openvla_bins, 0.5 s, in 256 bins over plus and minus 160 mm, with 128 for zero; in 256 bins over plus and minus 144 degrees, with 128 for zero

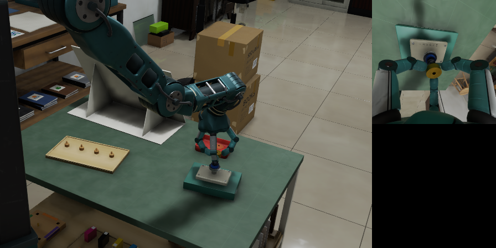R 94 102 1445, 9 93 34, 77 15 -62, 32, tips 0 -25 135, 21 12 136, -21 12 136. Base. Camera 871, 7 -88 -47

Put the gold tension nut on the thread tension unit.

128 126 131 132 79 101 58 128 127 129 128 128 128 128 128 128 128 128 128
